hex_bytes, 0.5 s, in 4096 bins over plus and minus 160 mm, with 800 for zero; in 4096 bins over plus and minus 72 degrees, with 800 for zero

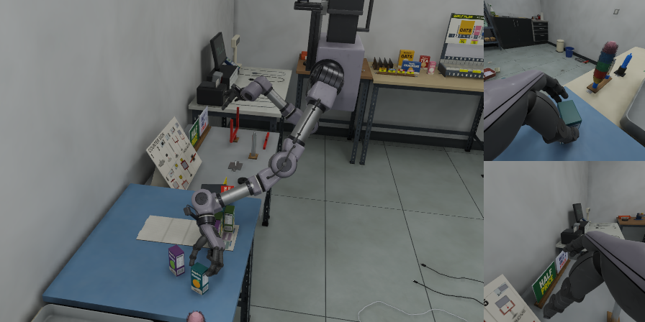R -64 765 2096, -67 71 21, 6 -23 97, 96, tips 15 -12 123, 26 105 124, 5 106 125, -16 106 122, -40 102 103. L -101 952 1060, -37 77 -52, -81 0 58, 58, tips 15 -10 124, 24 -84 126, 5 -83 125, -11 -40 66, -27 -38 59. Base. Camera 1865, 1 47 88, 100 -3 0

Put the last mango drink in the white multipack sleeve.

8008008008008008000008008008008008008008008008008008008008008008007C280088080080080075C8017D68007F8838800800834801800800800800800800800800800
